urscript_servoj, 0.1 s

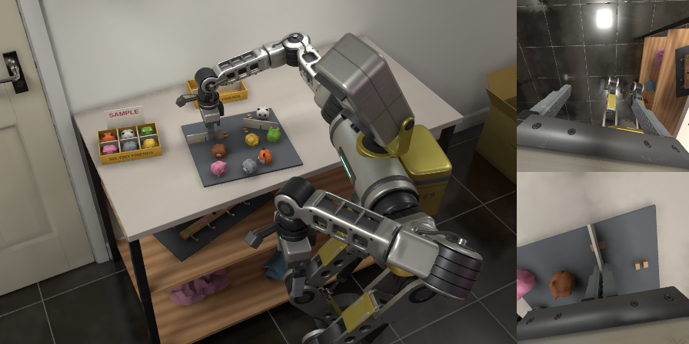R joints 112 84 -122 96 -89 80 8, 379 -481 833, 0 0 -100, 6 -100 0, 3. L joints -13 128 39 120 -47 89 -134, 317 250 1066, 0 0 -100, 0 -100 0, 110. Torso joints 330. Base. Camera 542 935 2028, -16 -70 -69, -98 21 1
servoj([1.9633, 1.4681, -2.1358, 1.6769, -1.5474, 1.3957, 0.1344]) # right
rq_move(248) # right
servoj([-0.2202, 2.2338, 0.6776, 2.0873, -0.8277, 1.5457, -2.3306]) # left
rq_move(0) # left
set_torso([0.330])
set_base([0.000, 0.000, 0.0000])

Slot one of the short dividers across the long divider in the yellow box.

servoj([1.9874, 1.4766, -2.1091, 1.6846, -1.5447, 1.4457, 0.1348]) # right
rq_move(255) # right
servoj([-0.2192, 2.2325, 0.6772, 2.0881, -0.8281, 1.5461, -2.3305]) # left
set_base([0.000, 0.000, 0.0004])
